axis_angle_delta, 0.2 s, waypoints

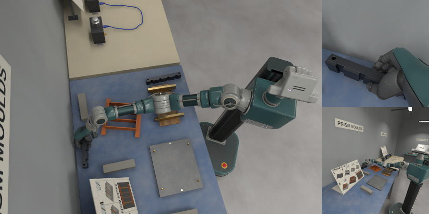R 451 -792 24, 36 19 -91, 42 -91 -3, 18, tips 15 29 124, 21 62 125, 4 62 125, -12 63 122, -28 62 109. Base. Camera 689 -408 1294, -42 -5 -91, -30 95 8

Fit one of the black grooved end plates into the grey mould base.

position: 1.6 1.5 0.3; rotation: 0.58 0.14 -0.81 5.6; gripper: 0.3; thumb: 0.4 3.4 -1.4; index: -0.1 -1.8 -0.7; middle: 0.0 -1.0 -0.4; ring: 0.0 -0.5 -0.2; little: 0.1 -0.2 0.0
base: 0.0 0.0 0.1
